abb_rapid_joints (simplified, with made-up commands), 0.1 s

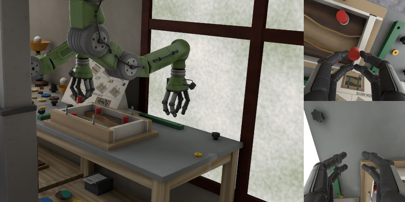R joints 0 3 43 57 134 129 -46, 540 -200 894, 0 0 -100, -100 0 0, 36, tips 18 -26 146, 18 26 147, -18 26 146, -18 -26 146. L joints 6 -21 34 99 121 146 40, 392 230 893, 0 1 -100, -25 97 1, 22, tips 18 18 147, 18 -20 147, -18 -8 143, -18 6 142. Torso joints 790. Base. Camera -701 -1202 1333, 71 66 -24, 68 -73 4
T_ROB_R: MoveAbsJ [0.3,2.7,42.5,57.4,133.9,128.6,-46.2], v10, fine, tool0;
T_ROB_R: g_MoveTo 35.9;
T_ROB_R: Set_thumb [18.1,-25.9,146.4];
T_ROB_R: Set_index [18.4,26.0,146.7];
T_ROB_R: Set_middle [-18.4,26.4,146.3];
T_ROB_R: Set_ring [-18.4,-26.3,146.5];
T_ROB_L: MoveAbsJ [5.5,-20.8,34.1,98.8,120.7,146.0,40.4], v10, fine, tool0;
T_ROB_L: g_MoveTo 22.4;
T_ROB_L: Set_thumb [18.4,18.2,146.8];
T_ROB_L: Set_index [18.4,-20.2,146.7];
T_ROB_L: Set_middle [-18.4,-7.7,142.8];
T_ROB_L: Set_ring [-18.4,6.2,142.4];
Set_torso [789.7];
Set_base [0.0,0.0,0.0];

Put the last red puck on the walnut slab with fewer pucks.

T_ROB_R: MoveAbsJ [0.4,2.9,41.9,57.4,134.4,127.9,-45.8], v30, fine, tool0;
T_ROB_R: g_MoveTo 36.4;
T_ROB_R: Set_thumb [18.1,-26.2,146.5];
T_ROB_R: Set_index [18.4,26.1,146.6];
T_ROB_R: Set_middle [-18.4,26.8,146.4];
T_ROB_R: Set_ring [-18.4,-26.6,146.6];
T_ROB_L: MoveAbsJ [-7.1,-23.6,32.8,102.5,121.7,145.7,49.5], v600, fine, tool0;
T_ROB_L: g_MoveTo 7.4;
T_ROB_L: Set_thumb [18.4,8.0,143.0];
T_ROB_L: Set_index [18.4,-5.0,141.8];
T_ROB_L: Set_middle [-18.4,-6.0,142.2];
T_ROB_L: Set_ring [-18.4,4.7,141.7];
Set_torso [792.8];
Set_base [0.0,-0.1,0.0];
